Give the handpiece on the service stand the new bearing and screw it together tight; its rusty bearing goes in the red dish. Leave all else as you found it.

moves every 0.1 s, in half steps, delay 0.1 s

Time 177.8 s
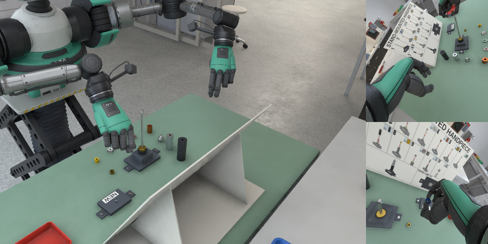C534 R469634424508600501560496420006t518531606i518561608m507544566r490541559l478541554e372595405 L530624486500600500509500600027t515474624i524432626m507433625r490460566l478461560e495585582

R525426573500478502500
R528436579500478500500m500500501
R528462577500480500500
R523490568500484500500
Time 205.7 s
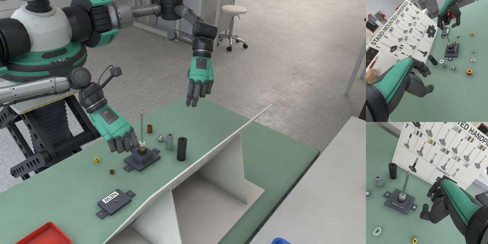C534 R465644431512598515576500435012t518528606i518566608m506543574r491540566l479539560e365600404 L510635486490600499499501600029t514475624i524432626m507431625r490460566l478461560e493588590

R445464412492500503500 L403554500498484516500e489512526
R445466414491500505500 L403554500500484516500e492506517
R445464414491500505500 L409548499500486514500
R447464414492500503500e436482508 L431536498499490510500
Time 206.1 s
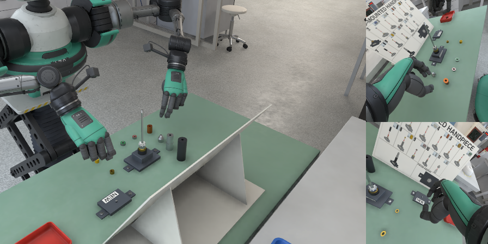C534 R453636412509599508576498435012t518528606i518566608m506543574r491540566l479539560e348597403 L488647486480598497488500599029t514475624i524432626m507431625r490460566l478461560e490591595

R450468420492500503500 L454526500499494508500
R462474440 L478514501
R475482463496500502500 L494504501
R490492481
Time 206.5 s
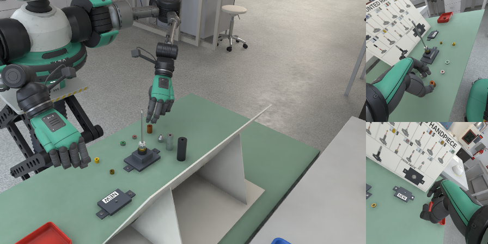C534 R443630397508600504576497435012t518528606i518566608m506543574r491540566l479539560e337595405 L480652486475597496484500599029t514475624i524432626m507431625r490460566l478461560e490592596

R497498494
hold
hold
hold
L498510500
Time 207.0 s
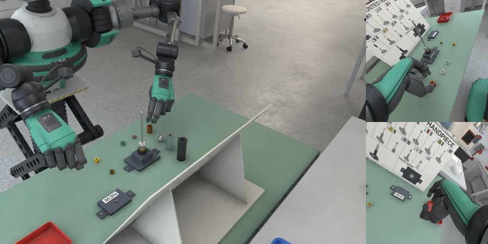C534 R442630396507600503576497435012t518528606i518566608m506543574r491540566l479539560e335594405 L480651486475597496484500599029t514475624i524432626m507431625r490460566l478461560e490592596

L498522500
L500534500
R500500500 L500540500t501497500i500504500m500503500
L498534500t501494500i500506500m500505500
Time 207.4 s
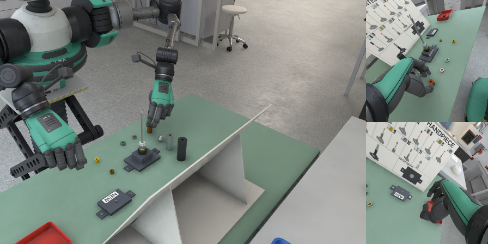C534 R442630396507600503576497435012t518528606i518566608m506543574r491540566l479539560e335594405 L480657486475597496484500599028t514475624i524432626m507431625r490460566l478461560e491593595

L500524500i500507500m500505500
L500512500t500495500i500507500m500505500
Lt500496500i500507500m500505500
Lt500496500i500507500m500505500
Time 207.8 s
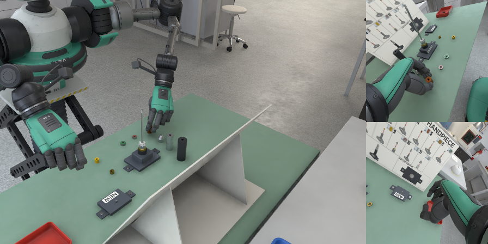C534 R442630396507600503576497435012t518528606i518566608m506543574r491540566l479539560e335594405 L480661486475597496484500599013t515468625i524441626m507438625r490460566l478461560e491594594

Lt499500500i500502499m500505500
Lt500497499i499504499m500502499
Lt501490497i499505498m500503498r500500498l501500499
Lt502485495i499507497m499504497r500500497l501500497
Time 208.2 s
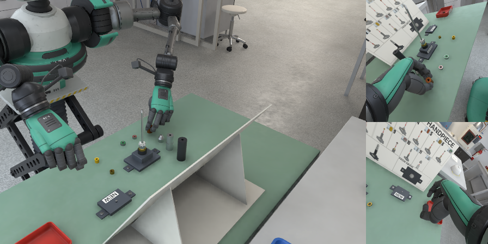C534 R442630396507600503576497435012t518528606i518566608m506543574r491540566l479539560e335594405 L480661486475597496484500599011t515468625i524444626m507441625r490460566l479461559e491594594

Lt501488497i499506498m499504498r500500497
Lr500500497l501500497
Lt502490497r500500497
L500496500r500500497l500500498
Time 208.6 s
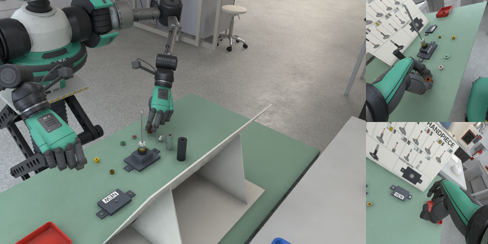C534 R442630396507600503576497435012t518528606i518566608m506543574r491540566l479539560e335594405 L480661486475597496484500599009t515466624i524443626m506441625r490460561l479461556e491594594

L500486500
L500470496i498507497r500499497l500500498
L498448482500494500500
L498428468500490500500r500499498l500499498e509470477
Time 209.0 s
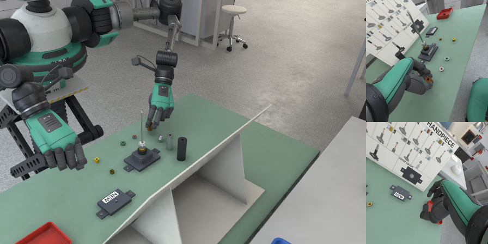C534 R442630396507600503576497435012t518528606i518566608m506543574r491540566l479539560e335594405 L480655484475597495482500598009t515466624i524444626m506441625r490460558l479461553e491593594

L497416456502486500500
L496414450502484500500
L496416448500484500500r500499499l500499499
L498414448498484500500i498507498
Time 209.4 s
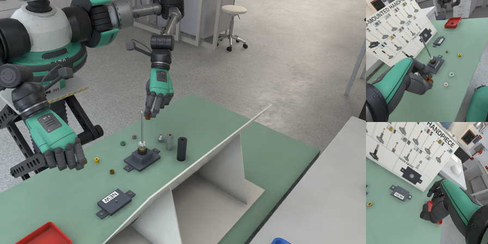C534 R442630396507600503576497435012t518528606i518566608m506543574r491540566l479539560e335594405 L479640475476597494472500596009t515466624i524443626m506441625r490459557l478460552e493587588

L496414448500484500500t502489497l500499499e508456449
L495414446500484500500i498508497m500504498r499499499e503448445
L495418442500484500500e501450441
L497424440500482500500e496450438
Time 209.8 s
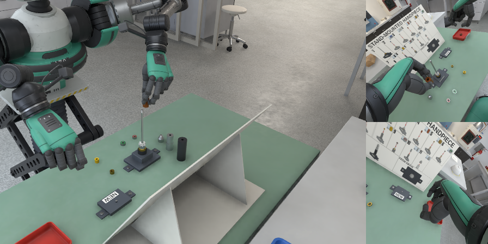C534 R442630396507600503576497435012t518528606i518566608m506543574r491540566l479539560e335594405 L478619462477597490460500591009t515466624i524444626m506441625r490458556l478458551e495575574

L496448434500484500500t502488496r500499500
L496474434498488500500
L496500454498492500500t502487496i499508497m500505498
L499514478t502486496i498509497
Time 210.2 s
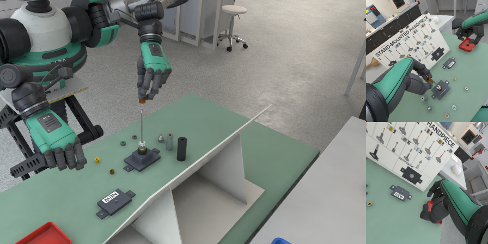C534 R442630396507600503576497435012t518528606i518566608m506543574r491540566l479539560e335594405 L477613449478597488451500587009t515466624i524444626m506441625r490457556l478458551e494569561

L499512494i498509497
L500504500
hold
hold
L498506500
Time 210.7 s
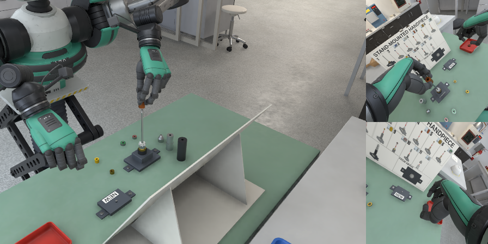C534 R442630396507600503576497435012t518528606i518566608m506543574r491540566l479539560e335594405 L477614449478597487451500587009t514466624i524444626m506441625r490457556l478458551e494569560

L498510502500498500500
L498512502500484500500
L500508502500470500500
L498508500502464500500
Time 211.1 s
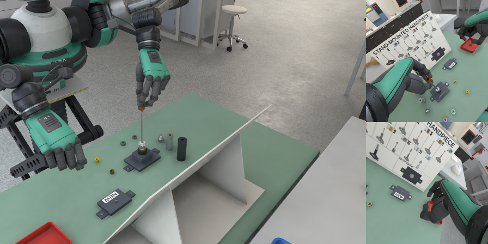C534 R442630396507600503576497435012t518528606i518566608m506543574r491540566l479539560e335594405 L477616449478597486447500585009t514466624i524444626m506441625r490457556l478458551e494569560

L498506500502466500500e490476483
L498504500500478500500
Lt503491497i498508497m500503499
hold
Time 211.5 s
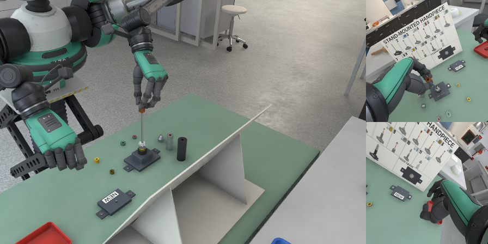C534 R442629396507600503576497435012t518528606i518566608m506543574r491540566l479539560e335594405 L477618448482597482429500570009t514466624i524444626m506441625r490457556l478458551e492565557

hold
L498514500i499507497
L498532500
L500550500
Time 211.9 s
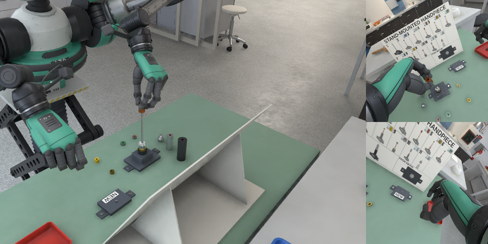C534 R442630396507600503576497435012t518528606i518566608m506543574r491540566l479539560e335594405 L477619449482597482429500570009t515466624i524444626m506441625r490457556l478458551e493566557

L500562500
L498566500t503489497i498508498m500504499e507520489
L498566500e504516487
L500562500i498508497
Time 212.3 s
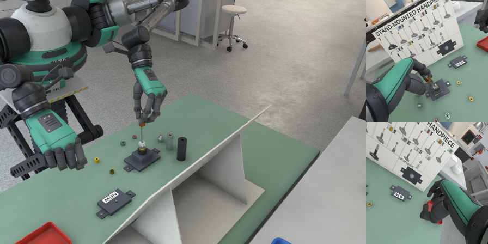C534 R442630396507600503576497435012t518528606i518566608m506543574r491540566l479539560e335594405 L477631448482597482429500570009t515466624i524444626m506441625r490457556l478458551e494570555

L498558500t502490497m500503499
L498544500i498507497
L498528500
L498512500t503489497
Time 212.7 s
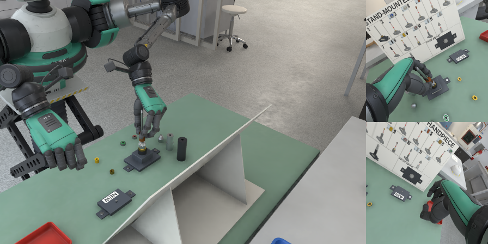C534 R442630396507600503576497435012t518528606i518566608m506543574r491540566l479539560e335595405 L477644448482597482429500570009t514466624i524444626m506441625r490457556l478458551e496575553

L498504500502500500500
hold
L500500500t503488496i498509497m500504498
Lt502491498i498507498m500504499
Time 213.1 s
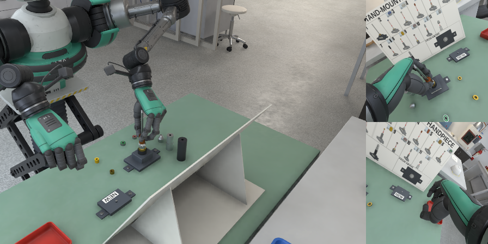C534 R442630396507600503576497435012t518528606i518566608m506543574r491540566l479539560e335595405 L477645448482597482429500570009t515466624i524444626m506441625r490457556l478458551e496575552

L500500500500498500500t501497499i499502499m500501500
Lt500501500i500499500m500499500
L498502500500498500500t500501500i500499500m500498500
Lt500502500i500498500m500498500
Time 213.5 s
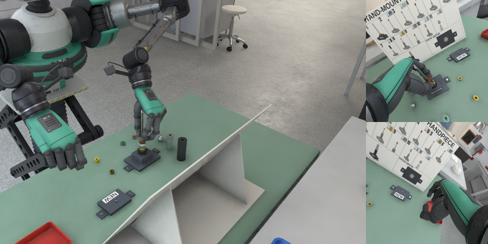C534 R442630396507600503576497435012t518528606i518566608m506543574r491540566l479539560e335595405 L477645448483597482428500570011t514467624i524442626m506440625r490457556l478458551e496575552

Lt500502500i500498500m500497500
Lt500505500i500493499m500494500r500501501l500501501
Lt501506500i500490499m500492500r500500503l500500503
Li500492500m500495500r500501504l501502505
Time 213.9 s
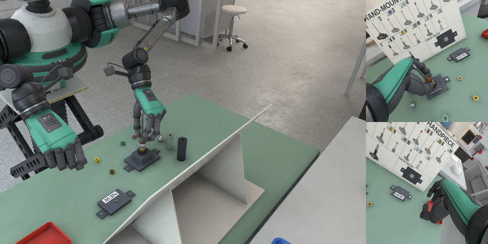C534 R442630396507600503576497435012t518528606i518566608m506543574r491540566l479539560e335595405 L477645448483597482428500569017t514470624i524439626m506436625r490457556l478459551e496576552

Lr500501503l501501503
Lr500503504l501502503
Lr500502504l501501503
Lm501501500
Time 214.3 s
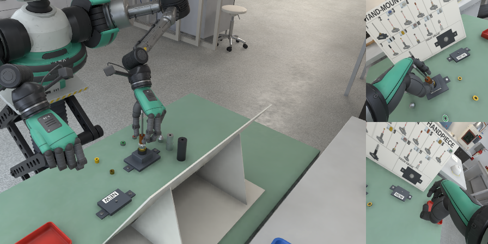C534 R442630396507600503576497435012t518528606i518566608m506543574r491540566l479539560e335595405 L477645448483597482428500569028t515474624i524431626m506431625r490459561l479460556e496576552

R503504506t500499500i500499499 L500490502r500500502l500500502
R506512515t500501499i500497498m500500499r499500499l500500499 L500474502r500500502
R512526533t499500500i500499500m500501500r499500500l500501500 L502452500l500500501e493476509
R521540552t500501500i500499500 L502430500e490466513
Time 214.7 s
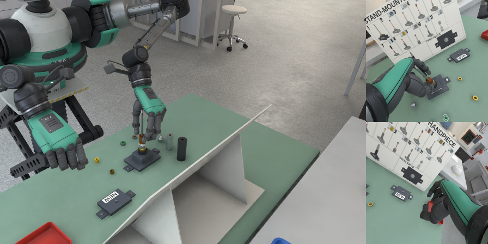C534 R443631397507600503576497435011t518528606i518565607m506543574r490540566l479539559e336595405 L477643449483597482428500569028t515475624i524431626m507432625r490460565l479461559e496575553

R526552567t500504499i500496499m500500498r500500498l500500499 L500414500e488464516
R529558573t501501500i500500501m501500500r501500500l500499500 L500412502e490472515
R529560575i500501501m500500501 L511420507500504498500e493480523
R529560575t500499501r500500501l500500501 L524440517500512498500e496490537
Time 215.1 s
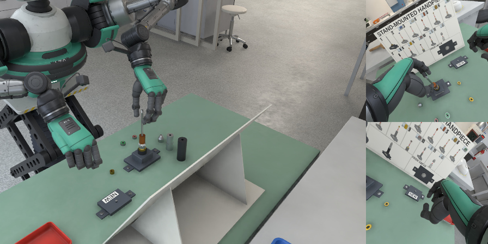C534 R448641410507600503576497435007t517531606i518563607m506543573r490540565l479539559e343597404 L477626449483597482428500569028t515475624i524431626m507432625r490460566l479461559e493568556

R529558575 L540466529501520496500
R529556573 L560490541503528492500
R524548560 L569506550503534490500
R517532540 L571510552503536490500
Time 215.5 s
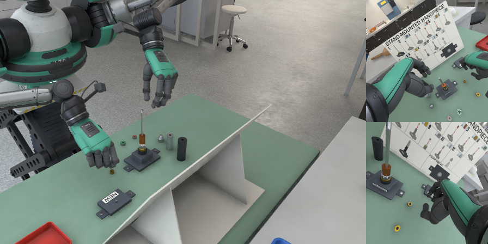C534 R455654426507600503576497435009t518530607i518565608m506544574r490540566l478539560e355602403 L485618454484598486438501578028t515475624i524431626m507432625r490460566l479461559e494569565

R509516521 L569510552503536490500
R503506508 L569510552503536490500e498528547
L569510552505534489500
L569510550505534489500
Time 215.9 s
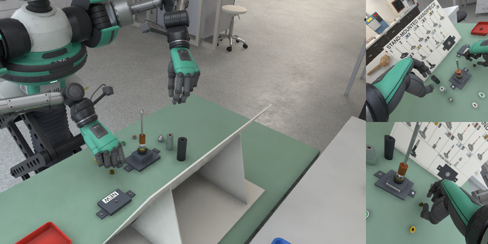C534 R458659431507600503576497435010t518530607i518565608m506544574r490540566l478539560e361605404 L501620466488599492461503592028t515475624i524431626m507432625r490460566l479461559e495577577

L569510550505536489500
L569510552505536489500
L569510552503536490500
L567510550503534490500e499510504
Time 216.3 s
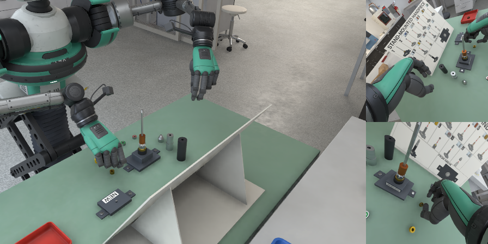C534 R458659431507600503576497435010t518530607i518565608m506544574r490540566l478539560e361605404 L516622476494600497486502599028t515475624i524431626m507432625r490460566l479461559e494583582

L556508541503528490500
L538506530503520492500
L522504517503512496500
L509500507502506498500
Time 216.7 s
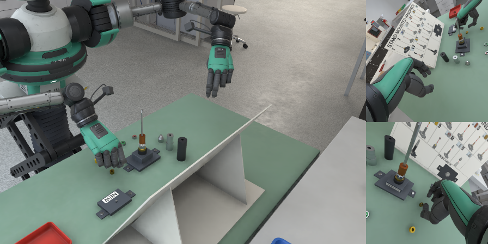C534 R458659431507600503576497435010t518530607i518565608m506544574r490540566l478539560e361605404 L528624485499600499507501600028t515475624i524431626m507432625r490460566l479461559e495585583

hold
hold
R498510500
R498524500
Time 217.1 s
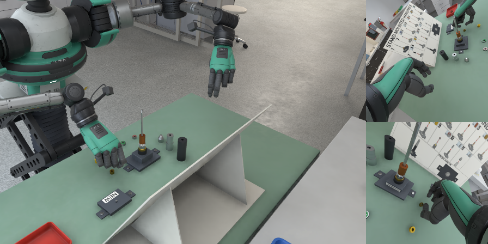C534 R458659431507600503576497435010t518530607i518565608m506544574r490540566l478539560e361605404 L529625486500600500510500600028t515475624i524431626m507432625r490460566l479461559e495585583

R498536500
R498538500t500503500i500497500
R498532500t500505500i501495500
R500524500i501494500
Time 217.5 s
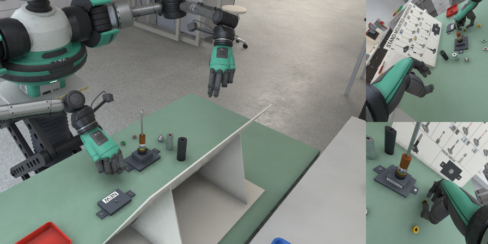C534 R457666431507600503576497435007t518531607i518563608m506544574r490540566l478539560e361608404 L529625486500600500510500600028t515475624i524431626m507432625r490460566l479461559e495585583

Ri501494500
R500504500i500494500
Rt500498499i500499499
Rt500500498i500498498m500500497r500500498l501500498
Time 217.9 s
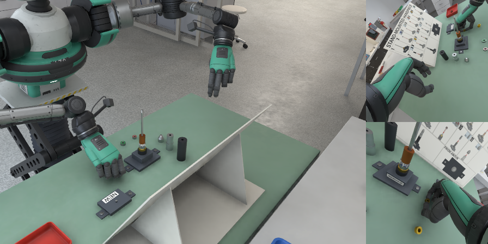C534 R457668431507600503576497435002t518534607i519558609m506544574r490540566l478539560e361609404 L529624486500600500510500600028t515475624i524431626m507432625r490460566l479461559e495585583

Rr500500497
Rt500503499i500497499m500500497r500500497l501500497
Rm500500497r500500497
Rm500500497r500500497l500500498
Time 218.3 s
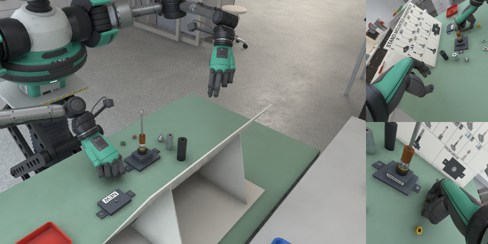C534 R457669431507600503576497435002t517534605i518557607m506544571r490540563l479539557e361609404 L529625486500600500510500600028t515475624i524431626m507432625r490460566l479461559e495585583

Rm500500497l500501498
Rm500500497r500501498
Rl500501498
hold
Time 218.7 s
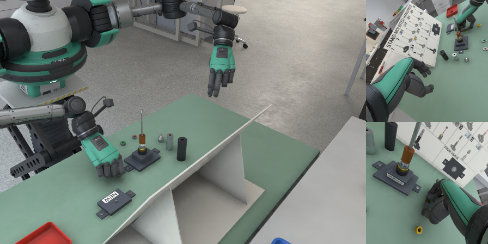C534 R457669431507600503576497435002t518534606i518557608m506544567r490541560l479540554e361609404 L529625486500600500510500600028t515475624i524431626m507432625r490460566l479461559e495585583

R500496500r500501499
R500482500
R502462502
R509432509
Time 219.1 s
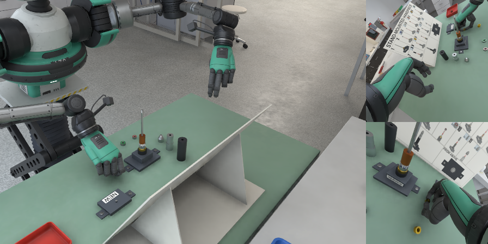C534 R457666431507600503576497435001t518534606i518558608m506544566r490542559l479540553e361608404 L529625486500600500510500600028t515475624i524431626m507432625r490460566l479461559e495585583

R516408514
R523394519e532454500
R525390521e537450504
R525390521
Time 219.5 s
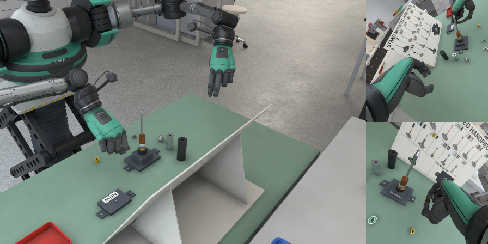C534 R461647435507600503576497435001t518534606i518558608m506544566r490542559l479540553e365601404 L529625486500600500510500600028t515475624i524431626m507432625r490460566l479461559e495585583

R527392521
R534398528
R543408537
R552444544498500500500
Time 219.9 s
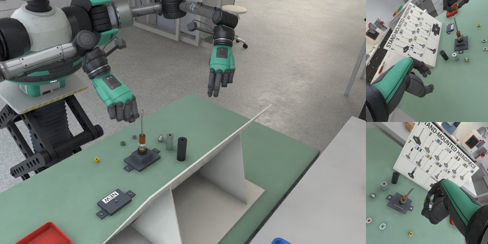C534 R468624440507600504576497435001t518534606i518558608m506544566r490542559l479540553e374592406 L529625486500600500510500600028t515475624i524431626m507432625r490460566l479461559e495585583

R554482546
R536510532
R516520514
hold
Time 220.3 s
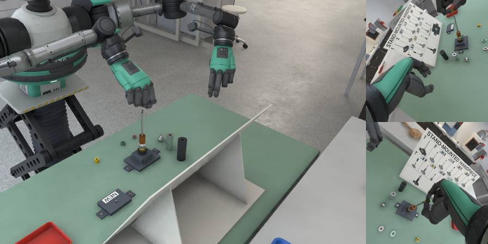C534 R477621448506600503576497435001t518534606i518558608m506544566r490542559l479540553e387588411 L529625486500600500510500600028t515475624i524431626m507432625r490460566l479461559e495585583

R498506500
hold
hold
R502504500
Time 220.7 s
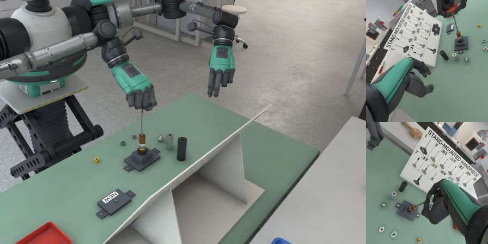C534 R477622448507600503576497435001t518534606i518558608m506544566r490542559l479540553e387589411 L529625486500600500510500600028t515475624i524431626m507432625r490460566l479461559e495585583

R502508500
R500510500
R500512500
R500522500
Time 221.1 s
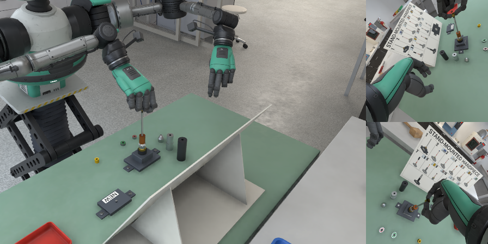C534 R477624448507600503576497435001t518534606i518558608m506544566r490542559l479540553e387589411 L529625486500600500510500600028t515475624i524431626m507432625r490460566l479461559e495585583

R500534500
R500548500
R500558500
R500554500505500495500
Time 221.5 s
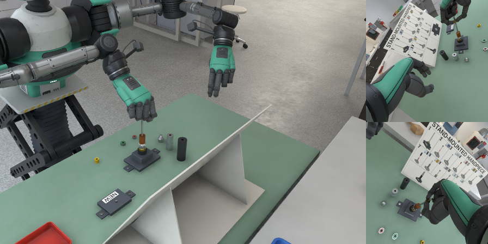C534 R477633448507600503576497435001t517534606i518558608m506544566r490542559l479540553e387592411 L529625486500600500510500600028t515475624i524431626m507432625r490460566l479461559e495585583

R500546500509500493500
R498536498515500488500
R500528498518500486500
R500522500513500488500
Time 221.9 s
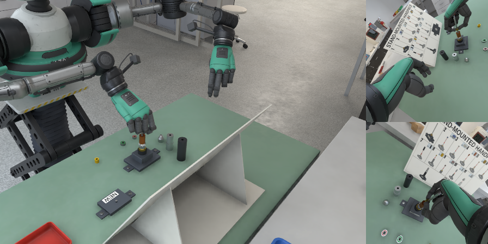C534 R478642448514598511576497435001t517534606i518558608m506544566r490542559l479540553e383598409 L529625486500600500510500600028t515475624i524431626m507432625r490460566l479461559e495585583

R500520500505500495500t500501500
R500514500502498500500i500499500
Rt500499500i500501500
R500502502498498500500i500502500
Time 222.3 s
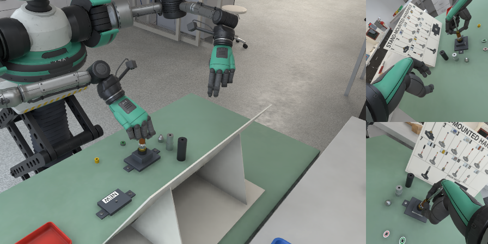C534 R478645448517597516576497435002t518534606i518558608m506544566r490542559l479540553e380602408 L529625486500600500510500600028t515475624i524431626m507432625r490460566l479461559e495585583

Rt500498500i500502500
Rt500497500i500503500
Rt500495500i499505500m500500501r500500501l500500501
Rt500495500m500500504r500499503l500499503
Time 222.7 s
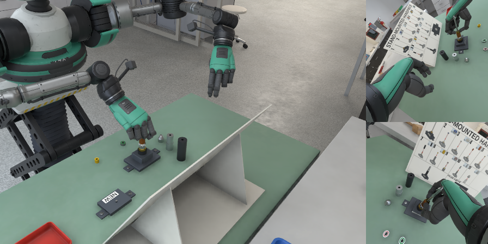C534 R478645448517597516577497436008t518530606i518562608m506544567r490542559l479540554e379602408 L529625486500600500510500600028t515475624i524431626m507432625r490460566l479461559e495585583

Rm500500506r500499505l500499504
R500498500t500501501m500500505r500499505l500499504
R495490495r500500502l501499502
R488476485t500499500i500502499m500500502r500500502l501500502
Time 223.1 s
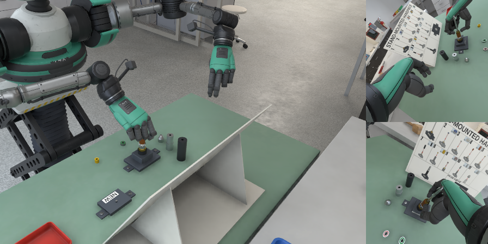C534 R478645447517597516577497436011t518528606i517564608m506543572r490540565l478539558e379602408 L529625486500600500510500600028t515475624i524431626m507432625r490460566l479461559e495585583

R479456474t500499500
R472438469498500502500
R478416483497500504500
R486404504495502505500
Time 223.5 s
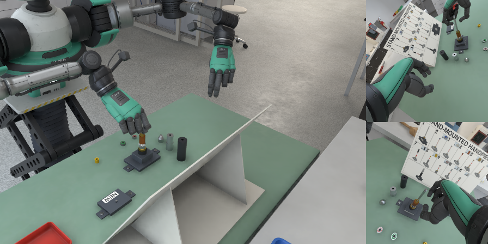C534 R473635442516598514577497436012t518528607i517566607m506543574r490540566l479539559e374598406 L529625486500600500510500600028t515475624i524431626m507432625r490460566l479461559e495585583

R484410534495502505500
R471432558495500505500
R461478573495500505500 L500500500
R459526574495500505500
